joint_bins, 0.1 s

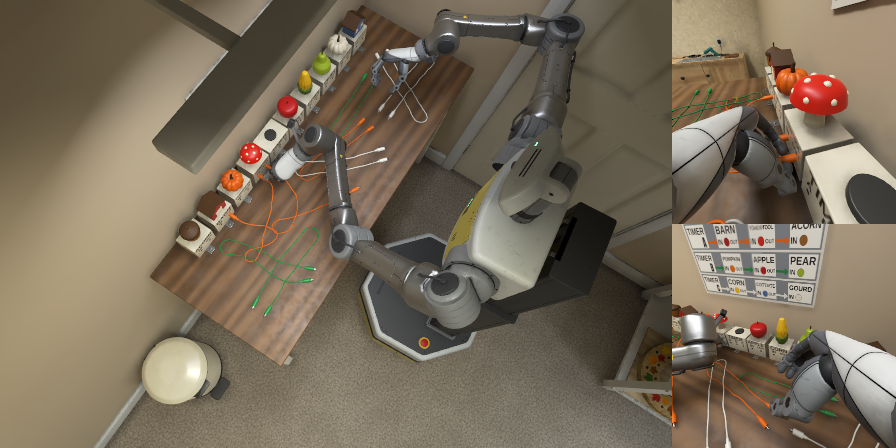R joints 6 83 -13 111 -85 38 -153, 519 -333 202, 0 54 -84, 100 0 0, 40, tips 14 23 134, 25 79 135, 6 79 135, -11 80 131. L joints 47 -1 -50 60 -9 -103 149, 730 34 31, 52 -1 -85, -3 -100 0, 4, tips 17 -36 122, 19 -64 123, 7 -49 67, -11 -47 60. Torso joints 766. Base. Camera 302 523 1513, 9 -28 -96, -87 -49 6

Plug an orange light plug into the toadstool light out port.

128 128 128 128 128 128 128 97 128 128 128 128 128 128 128 128 128 128 128 128 128 128 128 129 128 127 128 11 128 128 128 127 127 128 128 129 131 128 130 131 128 128 128 128
